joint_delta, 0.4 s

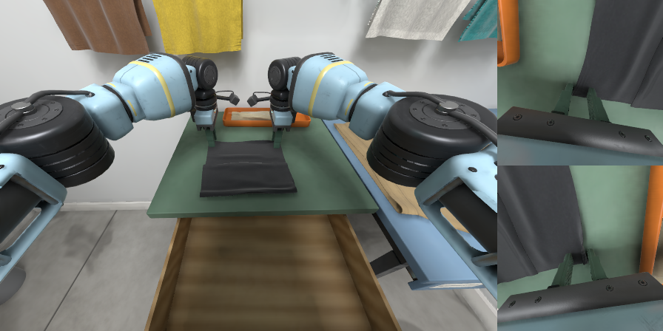R joints 132 1 -100 33 103 -90 -60, 698 -94 814, -1 1 -100, 100 2 -1, 28. L joints 132 6 -97 38 98 -90 -59, 703 122 815, 1 -1 -100, -100 0 -1, 28. Torso joints 252. Base. Head 0 45. Camera 241 0 1154, 71 0 -71, 0 -100 0

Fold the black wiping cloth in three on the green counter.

R497499500498499503499500 L494500500499497504500500 E500499
